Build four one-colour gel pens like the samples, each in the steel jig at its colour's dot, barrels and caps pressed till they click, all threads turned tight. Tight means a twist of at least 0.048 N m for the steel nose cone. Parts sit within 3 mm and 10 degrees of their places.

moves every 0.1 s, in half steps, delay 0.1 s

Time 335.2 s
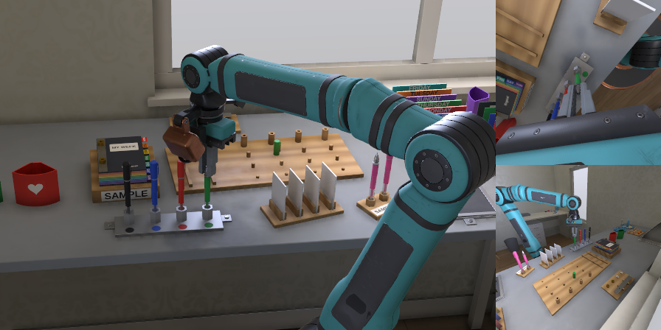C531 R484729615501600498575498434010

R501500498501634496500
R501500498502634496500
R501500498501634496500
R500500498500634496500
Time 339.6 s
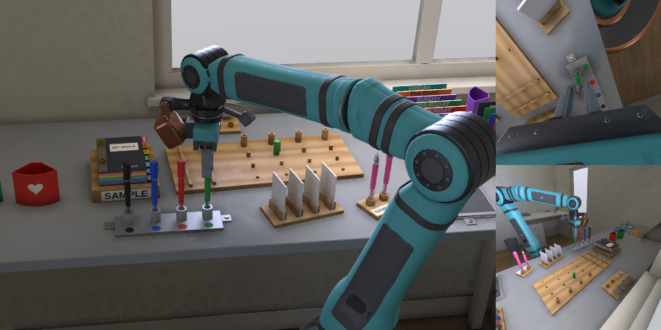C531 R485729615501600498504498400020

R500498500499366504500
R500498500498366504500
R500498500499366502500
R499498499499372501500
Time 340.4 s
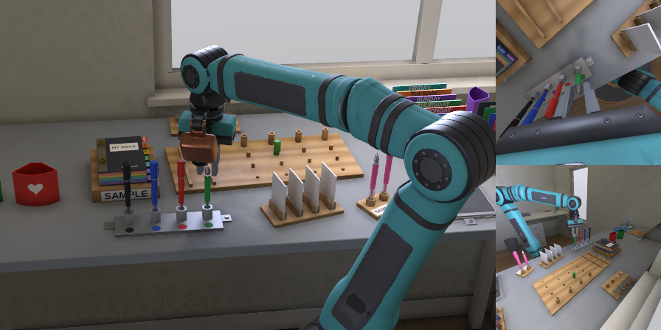C531 R484729615501600498599499484020

hold
hold
R500498498500500500495
hold
hold
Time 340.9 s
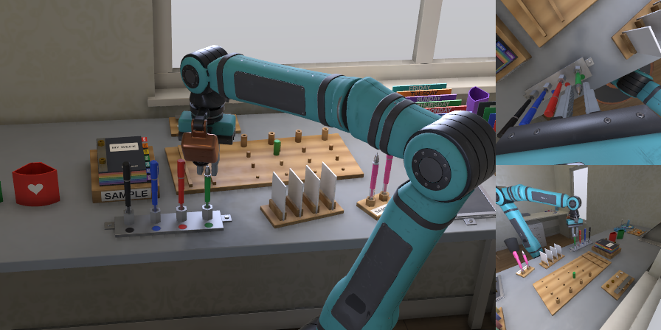C531 R484729615501600497599498486015

R502498498502500500495
hold
R500498498500500500497
hold
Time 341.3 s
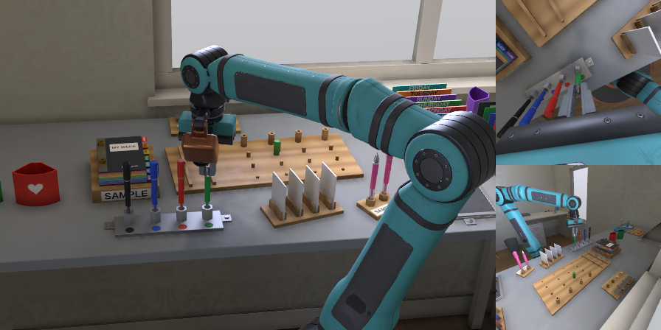C531 R485729615501600498599498486011

R500500498500500500497
R500500498500524500500
R500500498502566500500
R500500498502604498500
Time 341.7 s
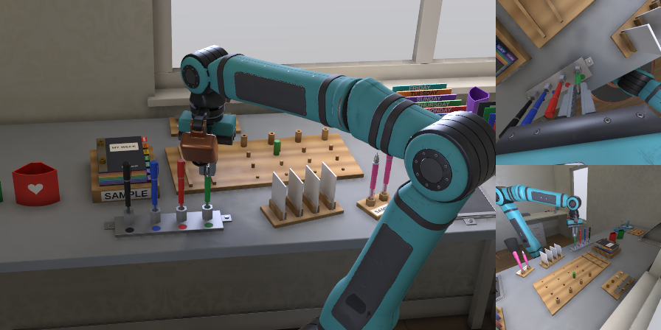C531 R485729615501600498598498479011

R499500498501626498500
R499500498501632497500
R500500497500634497500
R501500499501634496500
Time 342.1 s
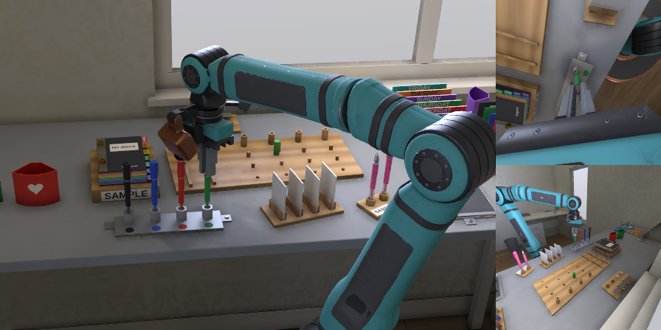C531 R484729615501600498560498420011

R501500498502634497500
R501500498501634496500
R500500498503636496500
R500500498502636496500
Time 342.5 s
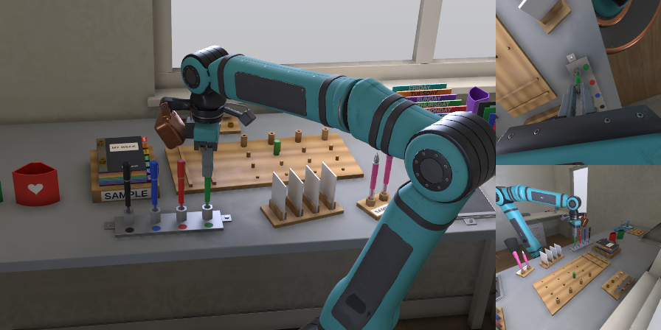C531 R485729615501600498486498401011

R500500498501636498500
R499500498501634497500
R499498498502634496500
R500498497501634496500
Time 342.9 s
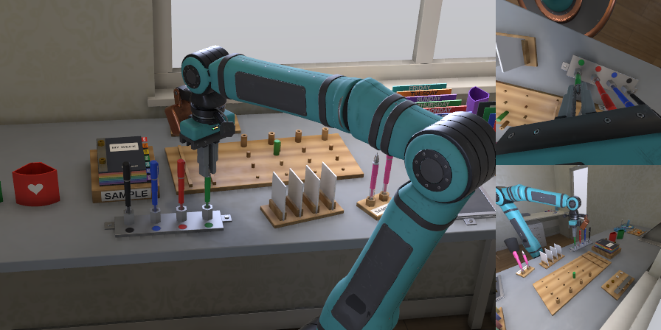C531 R485729615501600497420499441011

R499500497502634497500
R501500498501634496500
R500500498503636496500
R500500498502636496500
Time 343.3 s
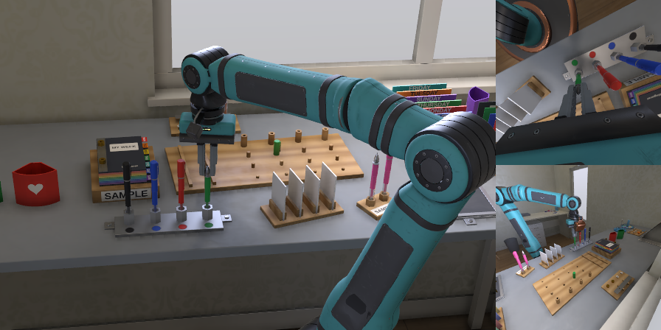C531 R484729615500600498401501515011

R500498498501636496500
R499498498500634496500
R500498500502634496500
R501500499501634496500
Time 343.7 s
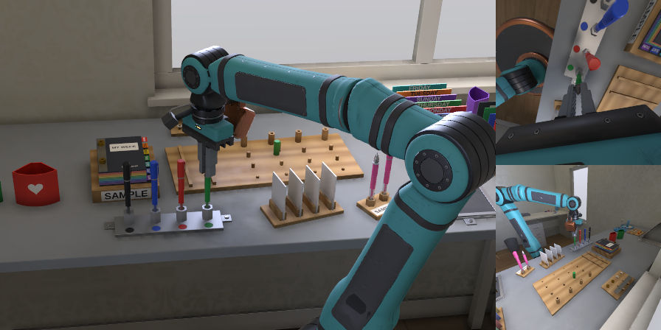C531 R484729615501600498441502581011

R501500498502636497500
R501500498501636498500
R498500498500636498500
R500498498500612498500
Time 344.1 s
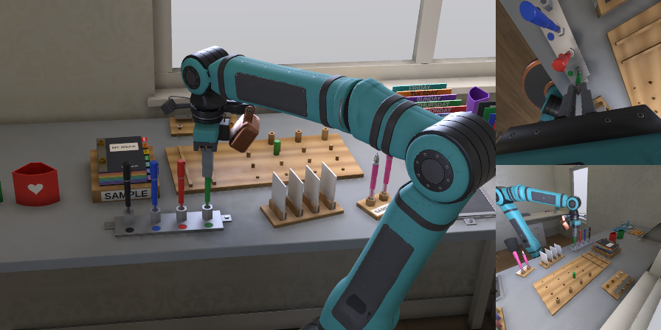C531 R485729615501600499516501599011

R499498498499570498500
hold
hold
hold
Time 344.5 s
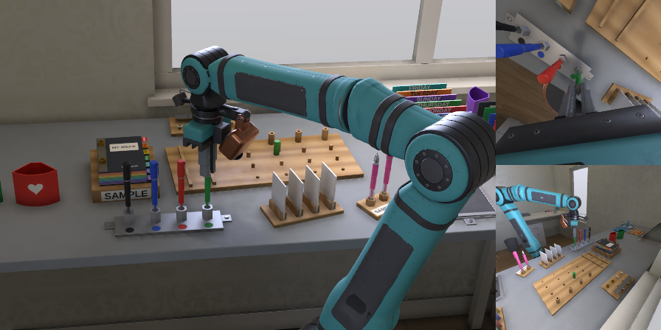C531 R485729615501600498553501585011

hold
R499498498500500500511
hold
hold
hold
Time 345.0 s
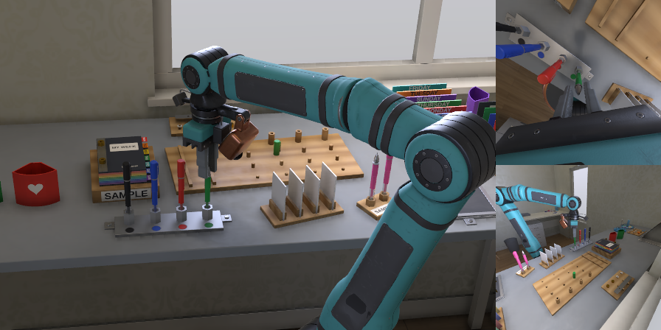C531 R484729615501600498554501584022

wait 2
R501474497500498500500
R505450504500496500506
R519432530500486500500
R537436564500476500500
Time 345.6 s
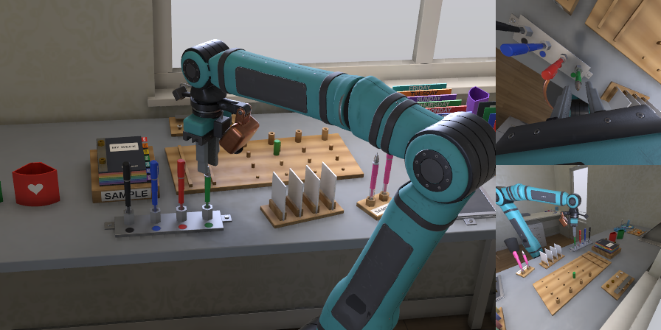C531 R485724616501600498552501585028

R555456593500468500500
R565478611503466501500
R572500616503464501500
R572514619502464499500
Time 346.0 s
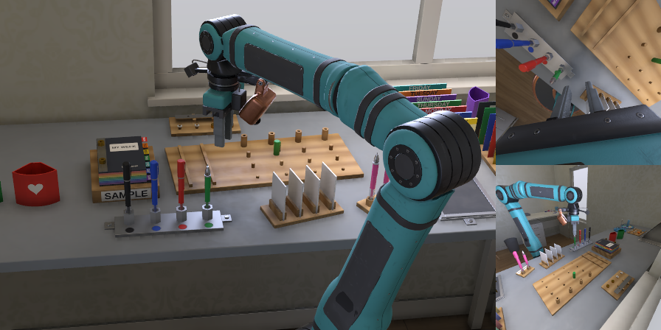C531 R494717631500600498536502593028

R572524618502464499500
R571530619504464499500
R572536616504464499500
R571542615504464499500
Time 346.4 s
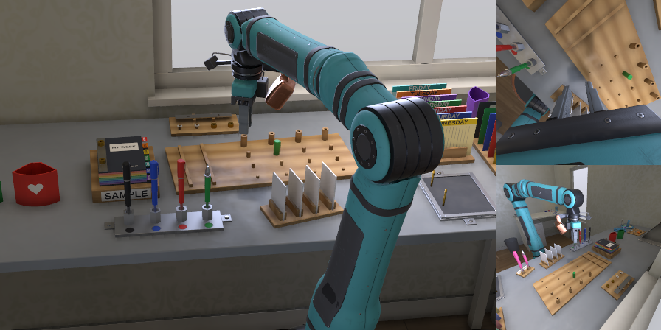C531 R506721652500600498516501599028

R570548614502464500500
R567554613502464500500
R565562608502464500500
R560572598502466500500
